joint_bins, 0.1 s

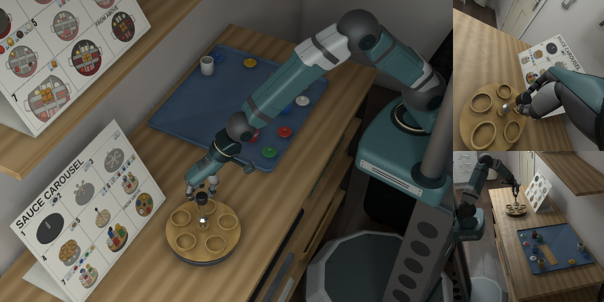R joints -56 38 96 9 0, 398 533 185, 0 0 -100, 55 83 0, 14, tips 15 26 124, 15 67 125, 7 44 63. Torso joints 666. Base. Camera -294 1330 1473, 42 -55 -73, -79 -61 0

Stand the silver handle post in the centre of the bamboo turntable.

128 129 128 127 128 0 128 128 128 128 128 128 128 128 128 128 128 128 128
